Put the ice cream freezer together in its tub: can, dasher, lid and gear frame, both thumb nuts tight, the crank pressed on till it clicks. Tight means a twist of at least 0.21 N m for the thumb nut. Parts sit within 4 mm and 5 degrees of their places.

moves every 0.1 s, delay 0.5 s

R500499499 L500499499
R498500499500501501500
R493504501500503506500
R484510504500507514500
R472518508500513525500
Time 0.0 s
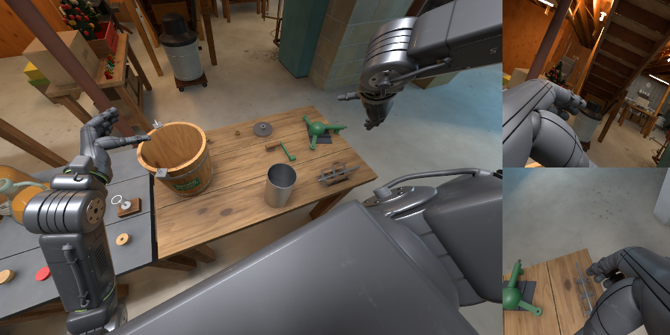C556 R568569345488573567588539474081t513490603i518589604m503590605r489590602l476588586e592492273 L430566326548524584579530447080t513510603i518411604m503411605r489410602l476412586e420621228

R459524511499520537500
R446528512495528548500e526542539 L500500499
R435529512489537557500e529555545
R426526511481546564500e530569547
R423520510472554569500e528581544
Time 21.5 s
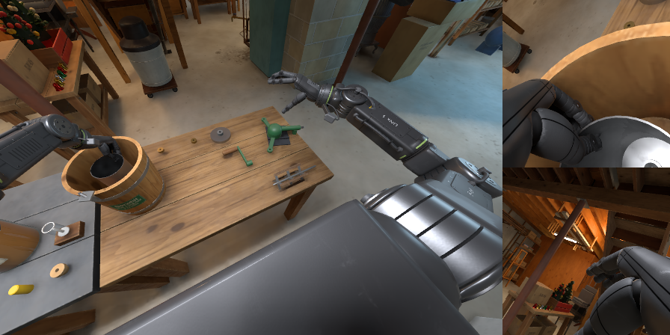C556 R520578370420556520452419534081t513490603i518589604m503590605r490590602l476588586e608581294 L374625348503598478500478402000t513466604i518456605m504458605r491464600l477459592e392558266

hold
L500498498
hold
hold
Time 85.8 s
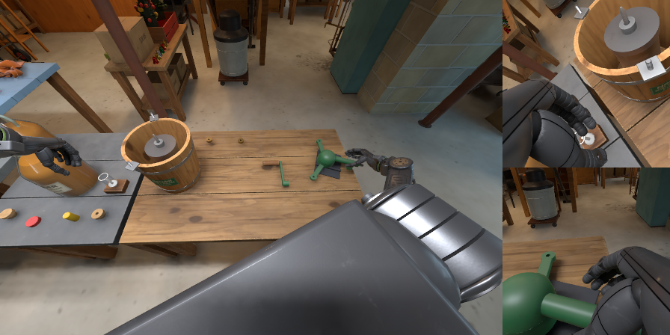C556 R609658369435572523533500594061t513503604i517576605m504576605r489577602l477578591e588612279 L376595317503597477500477403022t513479605i518444606m504443606r489443603l477441592e375539230

R498501500
R499500499
Rt500504500i500498500m500497500r500497500l500498501
Rt500506500i500495500m500495500r500494500l500495501
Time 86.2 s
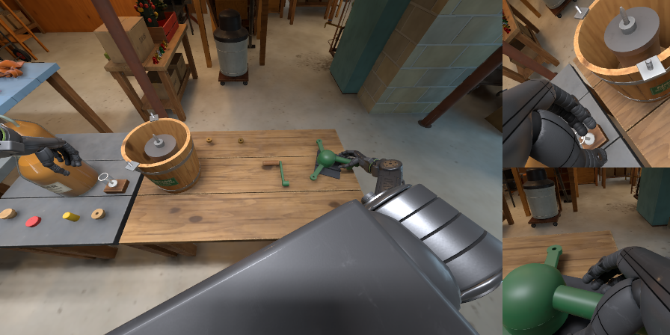C556 R605662370435572523533499594061t513503604i517576605m504576605r489577602l477578591e585613280 L376595317503597477500477403022t513479605i518444606m504443606r489443603l477441592e375539230

Rt500506500m500495500
Rt500505500i500495500m500495500r500495500l500495500
Rt500505500i500495500m500495500r500495500l500495500
Rt500505500i500495500m500495500r500495500l500495500
Rt500504500i500495500m499495500r500495500l500495500
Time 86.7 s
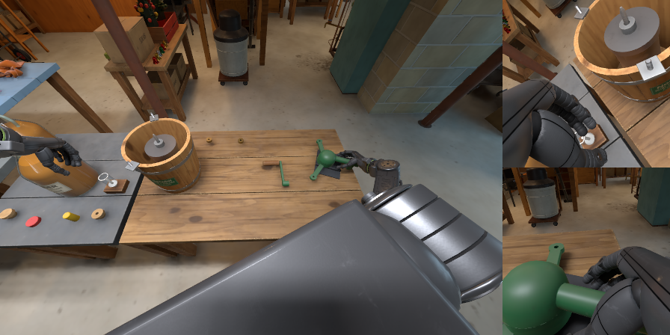C556 R605663370435572523533499594058t513504604i517575605m504575605r489576602l477577591e585613280 L376595317503597477500477403022t513479605i518444606m504443606r489443603l477441592e375539230

Rt500504500i500495500m499495500r500495500l500495500
Rt500504500i500495500m500495500r500495500l500495500
Rt500504500i500495500m500495500r500495500l500495500
Rt500504500i500495500m500495500r500495500l500495500
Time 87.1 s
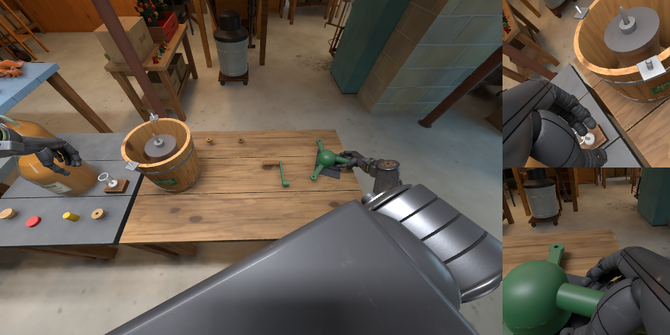C556 R605663370435572523533499594045t513511604i517568605m504568605r489569602l477569592e585613280 L376595317503597477500477403022t513479605i518444606m504443606r489443603l477441592e375539230

Rt500503500i500495500m500495500r500495500l500495500
Rt500504500i500495500m500495500r500495500l500495500
Rt500504500i500495500m500495500r500495500l500495500
Rt500504500m500495500r500495500l500495500
